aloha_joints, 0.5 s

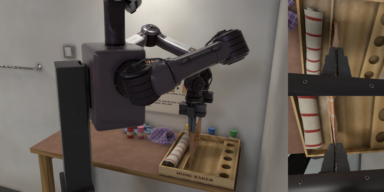R joints 110 5 -112 102 -66 15 138, 397 38 188, 0 0 -100, 76 -65 0, 2. L joints 113 31 -126 92 -66 19 17, 530 191 189, 0 0 -100, 75 -66 0, 2. Torso joints 830. Base. Camera -180 -951 672, 32 90 -28, 94 -34 0
[1.978, 0.545, -2.203, 1.599, -1.148, 0.329, 0.299, 0.02, 1.922, 0.082, -1.953, 1.789, -1.154, 0.262, 2.406, 0.02, 0.830, 0.000, 0.000, 0.000]

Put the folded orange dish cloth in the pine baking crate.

[1.912, 0.489, -2.206, 1.521, -1.115, 0.314, 0.294, 0.03, 1.879, 0.096, -2.000, 1.761, -1.125, 0.223, 2.361, 0.03, 0.830, 0.000, 0.000, 0.000]
